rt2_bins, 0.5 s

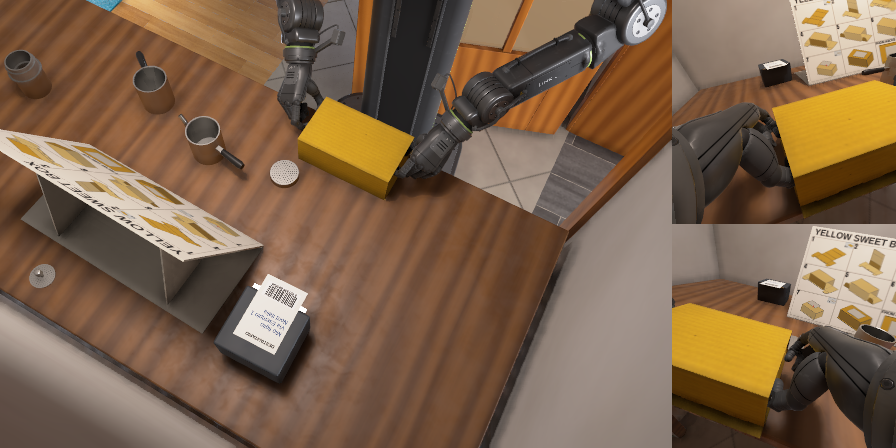R 328 -109 823, 22 49 -84, 96 -24 12, 17, tips 15 18 91, 14 60 92, 5 37 62, -8 34 56, -18 33 50. L 360 78 823, 5 -54 -84, -99 9 -12, 17, tips 15 -18 91, 14 -60 92, 6 -36 62, -9 -34 55, -18 -33 50. Base. Camera 934 124 1758, -40 -11 -91, -33 94 3

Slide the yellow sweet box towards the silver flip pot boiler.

0 122 76 128 129 128 134 198 128 128 128 128 128 128 128 128 128 128 128 128 128 128 128 117 77 128 128 129 134 199 128 128 128 128 128 128 128 128 128 128 128 128 128 128 128 128 128 128
